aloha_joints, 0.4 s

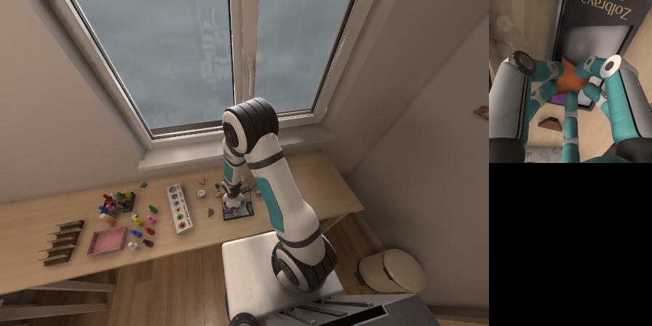R joints -22 39 129 -6 10 -111, 412 141 44, 3 -1 -100, -76 65 -3, 31, tips 0 -25 144, 22 -7 145, 15 20 145, -12 17 145, -22 -10 145. Torso joints 746. Base. Camera 17 172 907, 62 -14 -77, -21 -98 0
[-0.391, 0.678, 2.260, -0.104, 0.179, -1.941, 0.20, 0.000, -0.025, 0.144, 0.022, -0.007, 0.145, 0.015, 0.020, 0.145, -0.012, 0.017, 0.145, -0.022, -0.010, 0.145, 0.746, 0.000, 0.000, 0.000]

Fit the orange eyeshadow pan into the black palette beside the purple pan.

[-0.420, 0.676, 2.305, -0.707, 0.092, -1.322, 0.10, 0.000, -0.023, 0.143, 0.014, -0.005, 0.142, 0.011, 0.014, 0.142, -0.008, 0.011, 0.141, -0.014, -0.004, 0.141, 0.746, 0.000, 0.000, 0.000]
